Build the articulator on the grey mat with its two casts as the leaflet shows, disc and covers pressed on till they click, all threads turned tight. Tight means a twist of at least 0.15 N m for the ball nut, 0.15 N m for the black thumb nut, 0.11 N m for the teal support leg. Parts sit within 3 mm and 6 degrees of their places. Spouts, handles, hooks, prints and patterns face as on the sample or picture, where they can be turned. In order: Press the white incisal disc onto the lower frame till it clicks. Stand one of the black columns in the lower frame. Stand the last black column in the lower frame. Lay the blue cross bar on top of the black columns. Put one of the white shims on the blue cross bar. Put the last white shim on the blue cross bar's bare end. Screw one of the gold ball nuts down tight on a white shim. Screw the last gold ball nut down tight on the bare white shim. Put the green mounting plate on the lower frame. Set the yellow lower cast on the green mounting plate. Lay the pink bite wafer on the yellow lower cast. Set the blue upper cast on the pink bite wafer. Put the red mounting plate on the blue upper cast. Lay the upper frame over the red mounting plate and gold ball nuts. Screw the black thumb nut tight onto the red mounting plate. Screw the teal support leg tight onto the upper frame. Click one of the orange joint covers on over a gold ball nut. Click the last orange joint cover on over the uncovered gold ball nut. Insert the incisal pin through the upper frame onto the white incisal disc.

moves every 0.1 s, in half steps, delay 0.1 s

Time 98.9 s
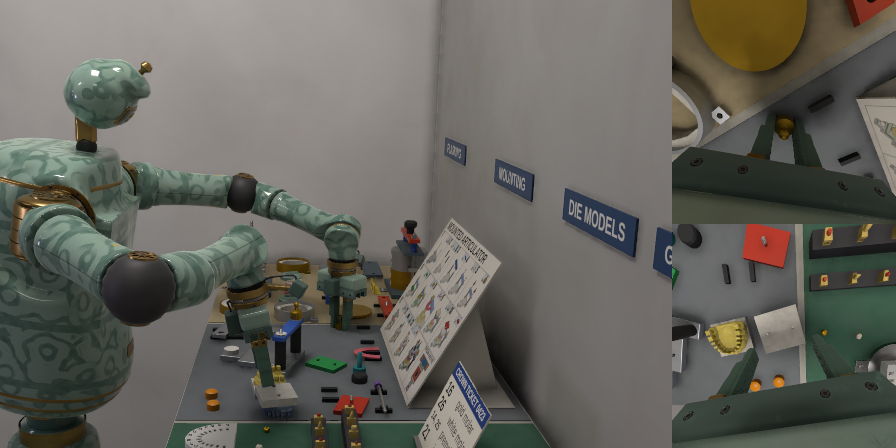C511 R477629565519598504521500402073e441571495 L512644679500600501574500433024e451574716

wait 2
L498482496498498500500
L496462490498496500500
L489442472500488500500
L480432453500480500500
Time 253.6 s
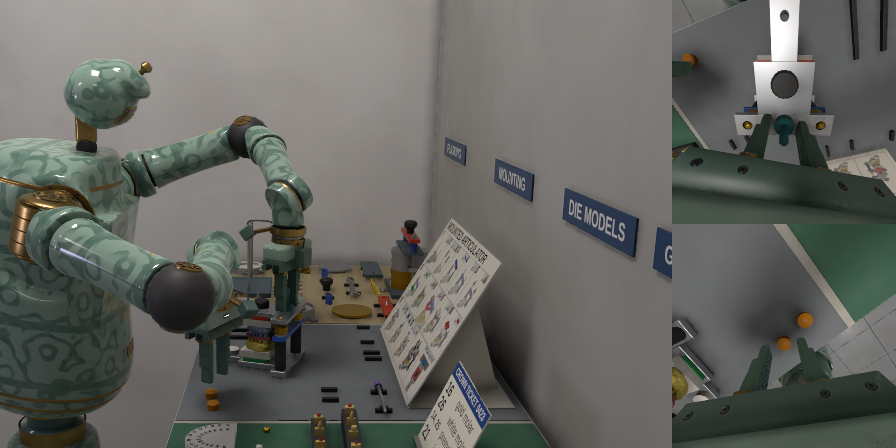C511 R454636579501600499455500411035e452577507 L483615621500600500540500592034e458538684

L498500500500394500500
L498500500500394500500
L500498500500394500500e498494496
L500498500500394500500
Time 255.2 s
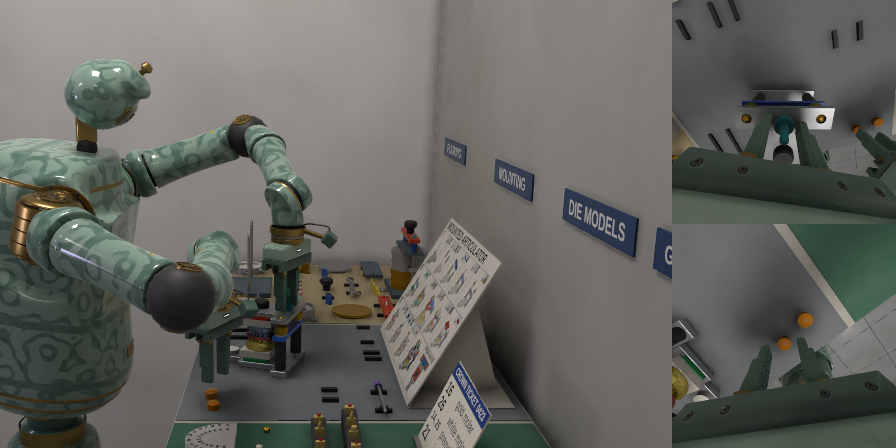C511 R454636579501600499455500411035e452577507 L483614621500600500463500407034e457537684

L500498500500394500500
L498498500500396500500
L498500500500396502500
L498500500500394502500
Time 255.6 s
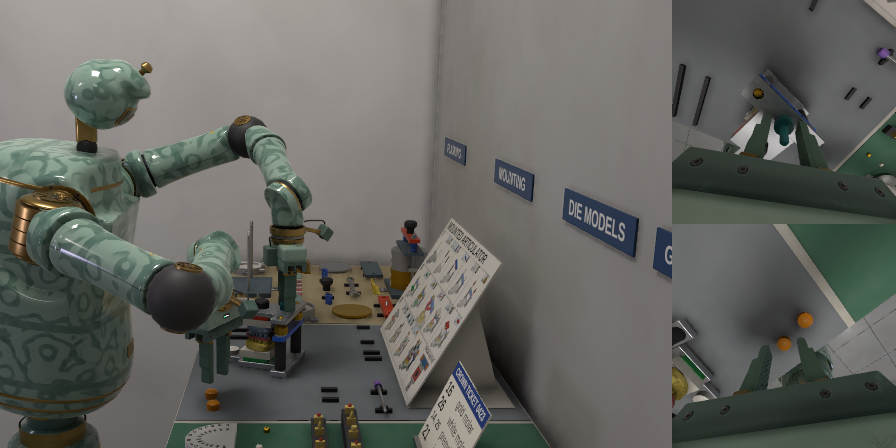C511 R454636579501600499455500411035e452578507 L483614621500600500541500409034e458538685

L500500500500392500500e498494496
L498500500500394500500
L498498500500394500500
L500498500500394500500
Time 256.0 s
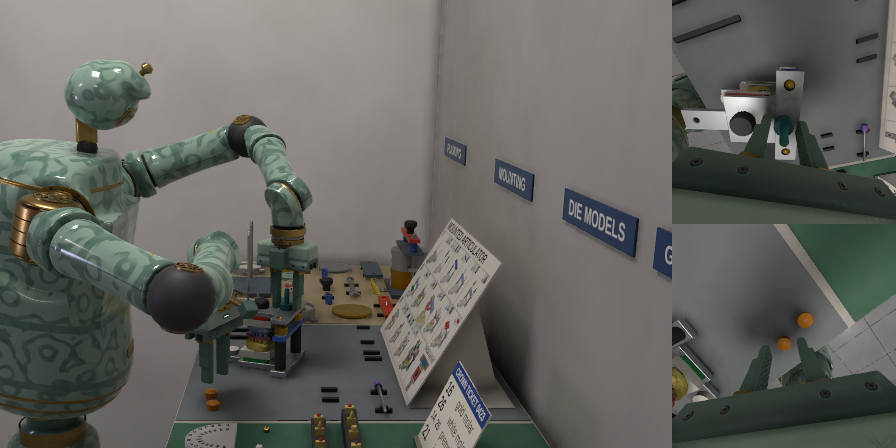C511 R454636579500600499455500411035e453578507 L483615620500600500594500466034e457537684

L500498500500398500500
L498498500500430502500
L498500500500472502500
hold
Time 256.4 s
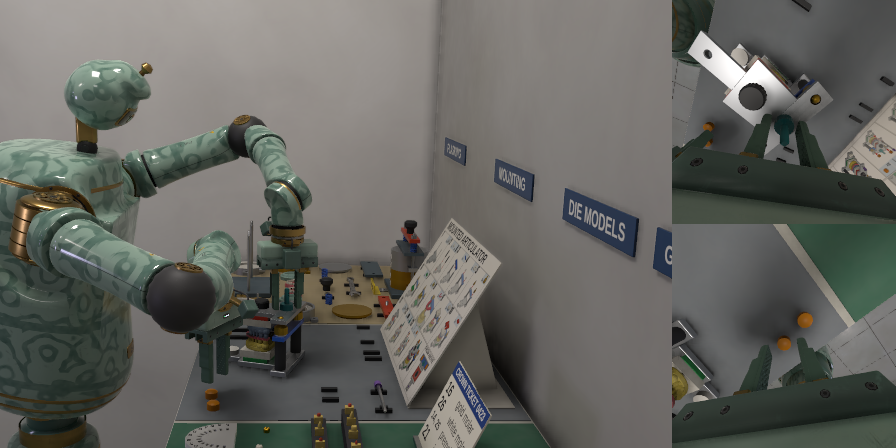C511 R454636579501600499455500411035e453578507 L483614620500600500594500534034e458537684

hold
L500498500500502498479
hold
L498498500500500500500
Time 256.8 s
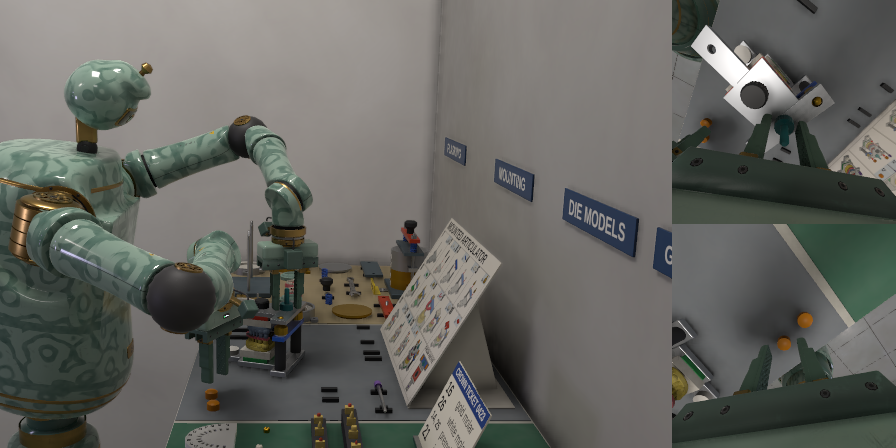C511 R454636579501600499455500411035e453578507 L483615620500600500593500536029e458537684

hold
L498498500500502500500
L498500500500536500500
L498500500500578500500
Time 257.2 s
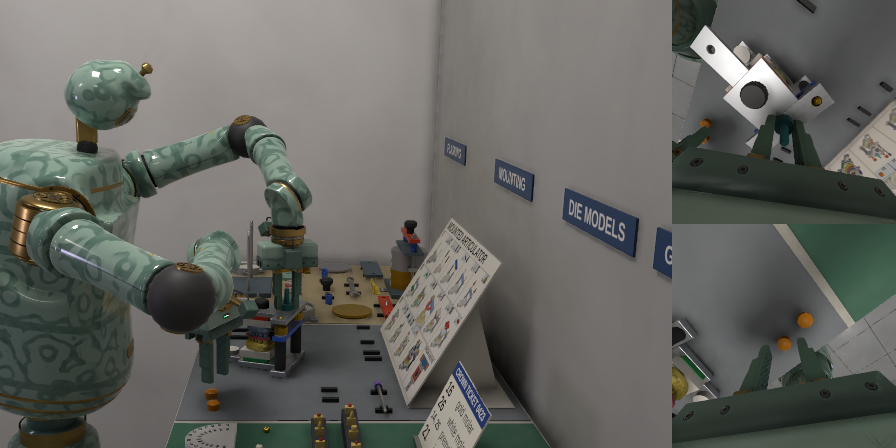C511 R454636579501600499455500411035e453578507 L483615620500600500595500532024e458537684

L498500500500600500500
L500500500500606500500
L500500502500606498500
L500500502500606498500
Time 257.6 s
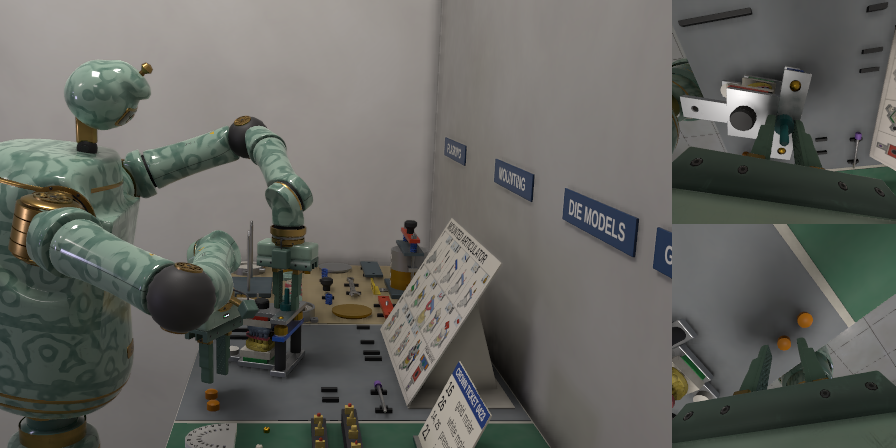C511 R454636579501600499455500411035e453578507 L483615620499600500591500459024e458538684

L500500500500606498500
L500500500500606498500
L500500500500606498500
L500500500500606498500
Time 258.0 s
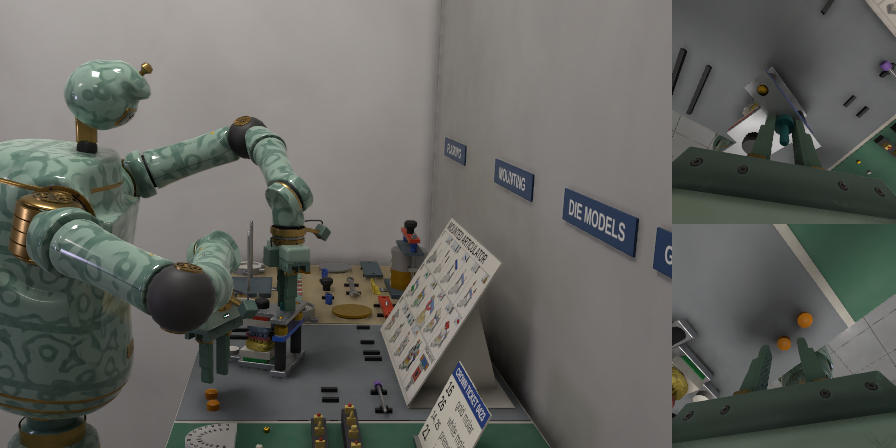C511 R454636579501600499455500411035e453578507 L483615621499600500534500406024e458538685

L500500500500606498500
L500500500500606498500
L500500500500606498500
L500500500500606498500
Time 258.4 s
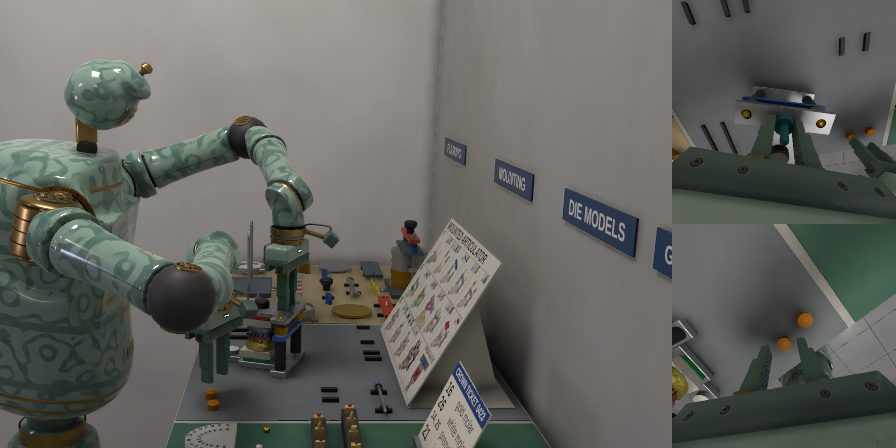C511 R454636579501600499455500411035e453578507 L483615621499600500457500410024e458538684

L500500500500606498500
L500500500500606498500
L500500500500606498500
L500500500500606498500
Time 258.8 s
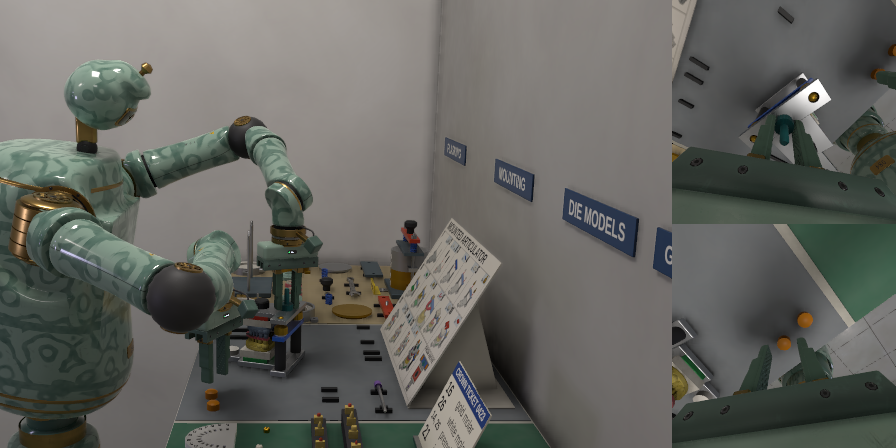C511 R454636579501600499455500411035e453578507 L483615621499600500405500469024e458538684

L500500500498606498500
L500500498498606498500
L498500498500606498500
L498500498500606498500
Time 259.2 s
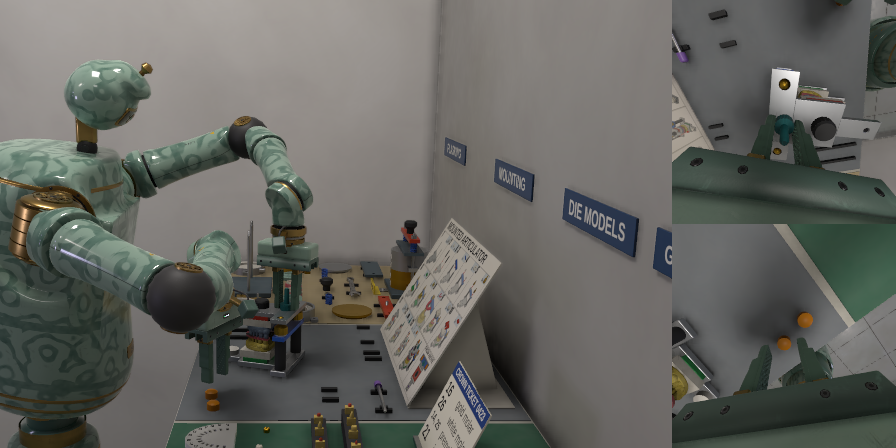C511 R454636579501600499455500411035e453578507 L483615621499600500411499546024e458538685

L498502500500606498500
L498502500498606498500
L498500500498606500500
L498500498500606500500
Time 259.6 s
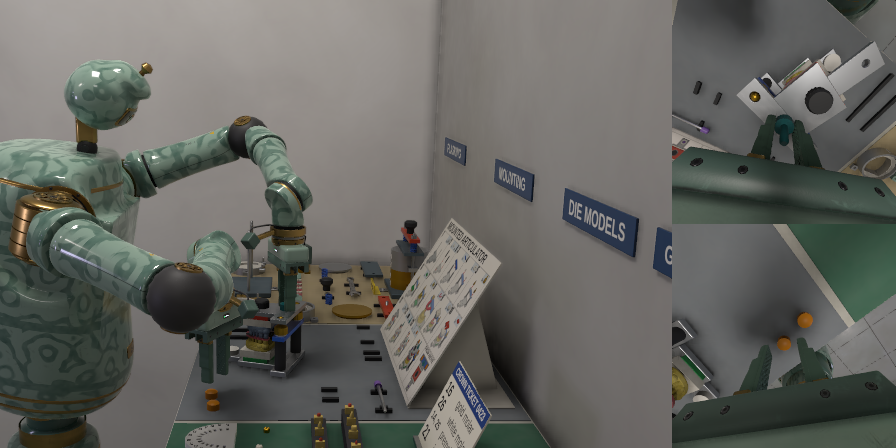C511 R454636579501600499455500411035e453578507 L483615621500600500471500596024e458538684

L498500498500606500500
L498500500500602500510
L498500500498570500500
hold
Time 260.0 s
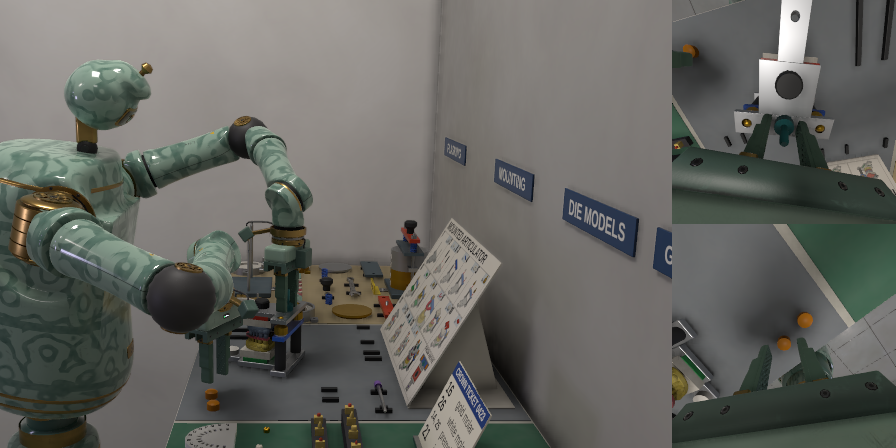C511 R454636579501600499455500411035e453578507 L483615621500600500545500589034e458538684

L500498500500470500500
L500498500500424500500
L498498500500402500500
L498500500500398500500e498494498
